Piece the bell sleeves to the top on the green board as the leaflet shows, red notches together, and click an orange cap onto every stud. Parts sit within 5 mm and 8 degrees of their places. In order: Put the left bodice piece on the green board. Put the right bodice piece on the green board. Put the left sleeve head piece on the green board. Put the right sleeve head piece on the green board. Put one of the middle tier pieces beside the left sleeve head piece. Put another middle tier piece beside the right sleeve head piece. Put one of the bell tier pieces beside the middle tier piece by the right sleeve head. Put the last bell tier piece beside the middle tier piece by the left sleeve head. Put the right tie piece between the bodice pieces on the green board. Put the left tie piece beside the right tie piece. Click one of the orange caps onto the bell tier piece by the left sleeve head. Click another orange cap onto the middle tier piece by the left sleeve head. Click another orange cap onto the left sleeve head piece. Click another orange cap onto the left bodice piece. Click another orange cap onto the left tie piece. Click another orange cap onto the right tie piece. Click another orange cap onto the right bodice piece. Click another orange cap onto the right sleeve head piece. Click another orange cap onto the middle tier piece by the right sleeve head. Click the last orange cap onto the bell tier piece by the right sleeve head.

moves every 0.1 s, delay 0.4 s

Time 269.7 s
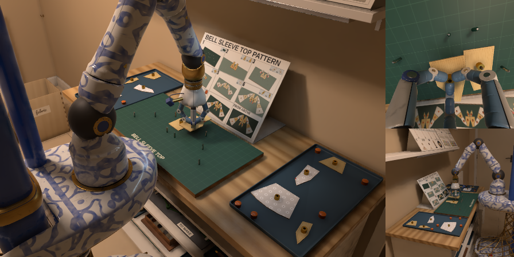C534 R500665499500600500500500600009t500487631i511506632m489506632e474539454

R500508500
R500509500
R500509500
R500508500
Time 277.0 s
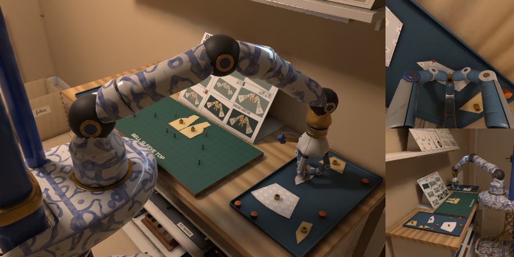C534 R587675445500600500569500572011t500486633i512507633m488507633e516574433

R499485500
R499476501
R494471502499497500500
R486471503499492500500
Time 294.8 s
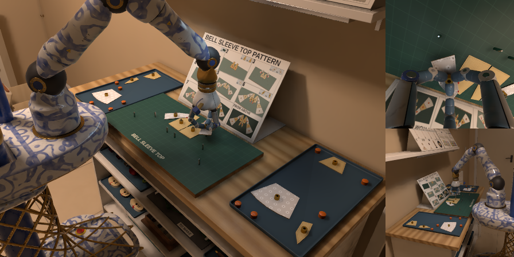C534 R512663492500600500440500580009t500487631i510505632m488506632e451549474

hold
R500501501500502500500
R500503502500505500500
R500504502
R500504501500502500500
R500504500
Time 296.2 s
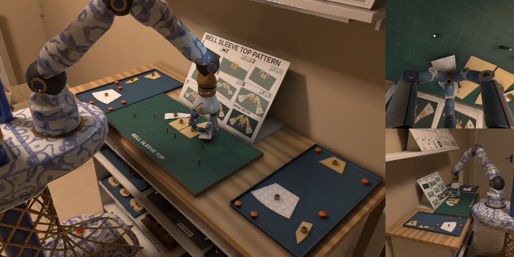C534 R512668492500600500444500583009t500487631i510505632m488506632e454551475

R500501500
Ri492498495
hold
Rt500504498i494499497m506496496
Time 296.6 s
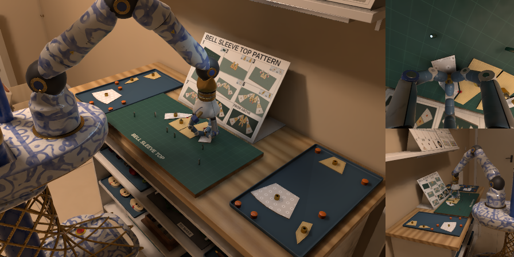C534 R512672492500600500444500583009t500487631i510505632m488506632e455553475

Rt500501499i498499499m502498499
R500500500t500499500i501500500m499500500
Rt500498500i501501500m499501500
Rt500498500i502501500m499501500
Rt500498500i502501500m498501500
Rt500495500i506504500m495503500
hold
Rt500496501m496502501
Ri502502501
R500499500m499501501
R500495500
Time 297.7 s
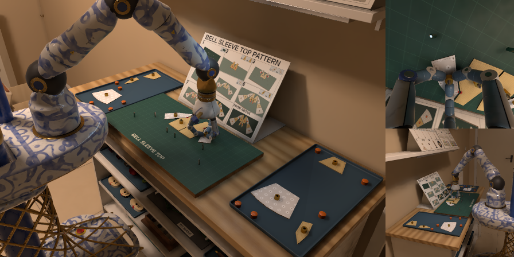C534 R512672492500600500444500583020t500481632i515508632m484509632e455553475

R500490500
R499481500
R499474502
R494476509501501500500i501500500
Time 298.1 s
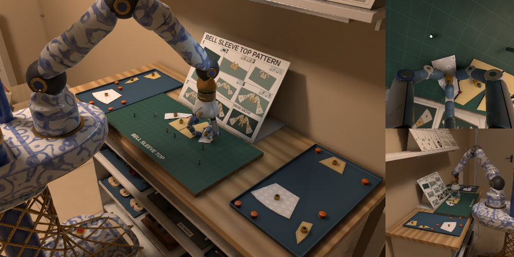C534 R512671492500600500444500583026t500478633i518510633m482510633e455552475

R489483518
R480492532500502500500
R472497544500503500500
R467499552500504500500
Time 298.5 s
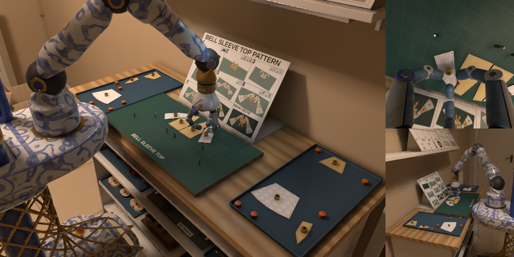C534 R511662494500600500445500583026t500478633i518510633m482511633e450548475

R466500556500504501500
R466500558500503501500
R467500559500503500500
R467500559501504500500
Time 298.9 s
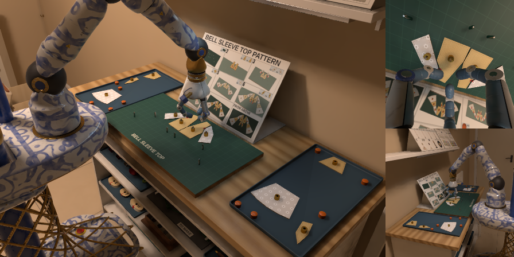C534 R502660508501600500447500585027t500478633i519510633m482511633e446544480

R468500558501504500500
R469500559500503501500
R469500561500503501500
R471500561501504500500
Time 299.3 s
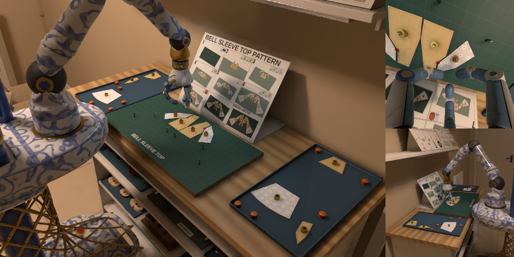C534 R486660535501600500453501588027t500478633i519510633m482511633e440542496

R471500561501504500500
R473499561501503500500
R474499561501503500500
R475500562501503500500
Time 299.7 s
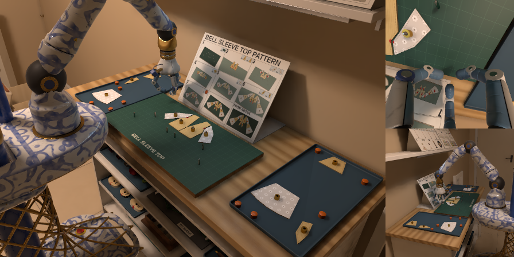C534 R474660560500600499458501591027t500478633i519510633m482511633e437545509

R476500563501504499500
R478500564501504499500
R480500563501503500500
R483502561501503500500
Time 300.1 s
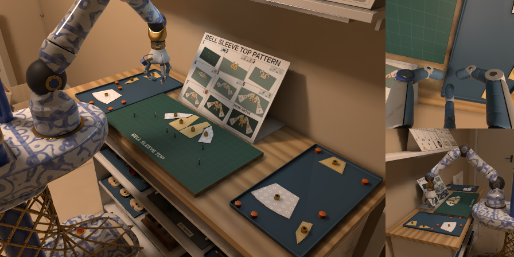C534 R463660585499600499462500592027t500478633i519510633m482511633e435552524

R485505559501503500500
R489509547501503499500
R494512531
R498511516
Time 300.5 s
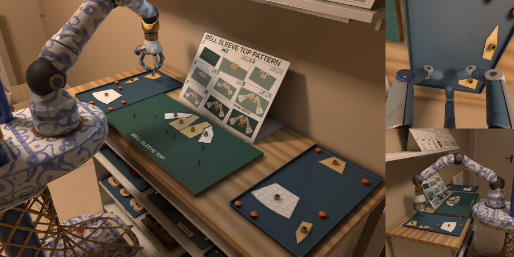C534 R455660608499600499466501594027t500478633i519510633m482511633e432562536

R500507506
R501503501
hold
hold
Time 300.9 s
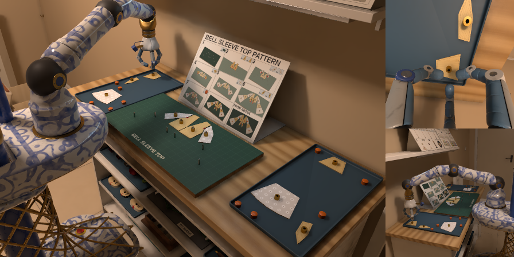C534 R451664625500600499470501595027t500478633i519510633m482511633e427581550

hold
R502501499
R503504498
R504508497
R503511498
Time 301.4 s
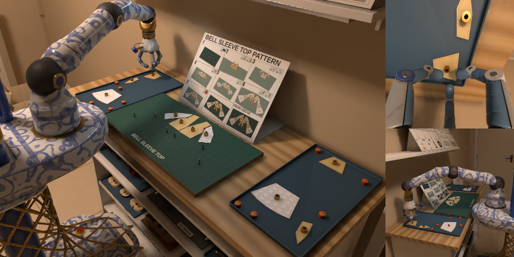C534 R451666626500600500469500595027t500478633i519510633m482511633e427584551

R502513499
R500513499
R500511499
R500509500
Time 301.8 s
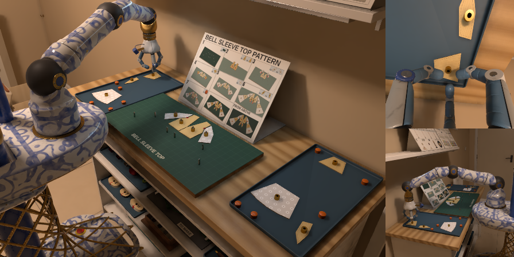C534 R453668625500600500469500595027t500478633i519510633m482511633e428584551

R500507500
R500505500
hold
hold
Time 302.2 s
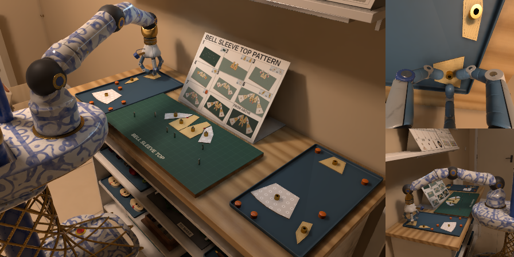C534 R453672625500600500469500595027t500478633i519510633m482511633e428586551

hold
Rt500503500i497499500m503499500
Rt500505500i495498500m504497500
Rt500505500m504497500
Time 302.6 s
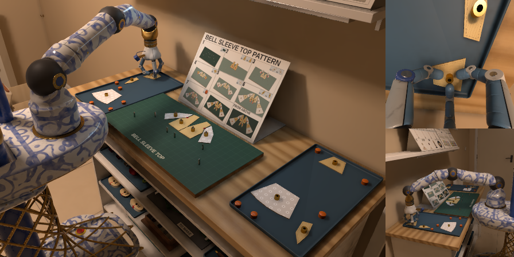C534 R453675625500600500469500595027t500478633i519510633m482511633e428587551

Rt500504500i495497500m504497500
Rt500504500i496497500m505498500
Rt500504500i496497500m505498500
Rt500504500i495497500m505497500
Rt500501499i497499498m502498498
Rt500503497i494497495m505497495
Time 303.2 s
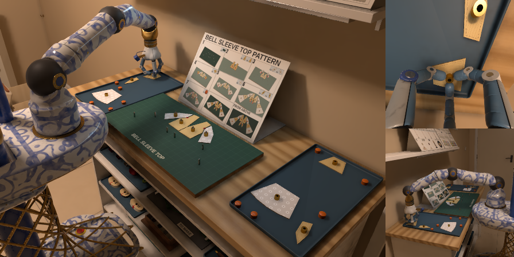C534 R453675625500600500469500595016t500484633i514508633m486508633e428587551

Rt500506495i491495492m509495492
R500499500
R500494500
R500488500
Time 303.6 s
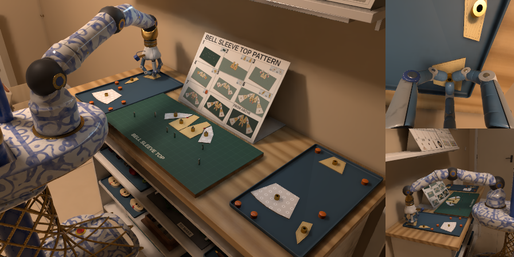C534 R453675625500600500469500595011t500486633i511507633m488506634e428587551

R500478499
R500471496
R502471486500497500500
R504476473500494500500
